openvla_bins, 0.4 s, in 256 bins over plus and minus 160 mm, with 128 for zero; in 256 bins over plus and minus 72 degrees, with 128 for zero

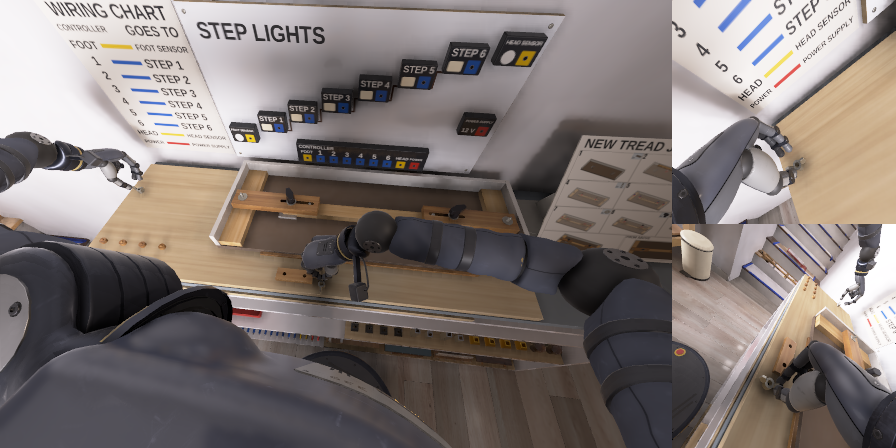R -36 122 588, 0 56 83, -99 -12 9, 0, tips 15 38 124, 17 52 125, 6 44 72, -10 40 64, -21 39 58. L -602 -127 731, 0 56 83, -14 82 -55, 23, tips 15 -28 124, 24 -65 125, 6 -66 125, -10 -40 66, -21 -39 60. Base. Head 26 56. Camera 1470, 0 -56 -83

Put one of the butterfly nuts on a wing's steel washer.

129 125 124 128 128 128 0 128 129 128 128 128 128 128 128 125 128 128 125 128 129 127 128 128 128 128 128 128 60 128 128 128 128 128 128 128 128 128 128 128 128 128 128 128 128 128 128 128 128
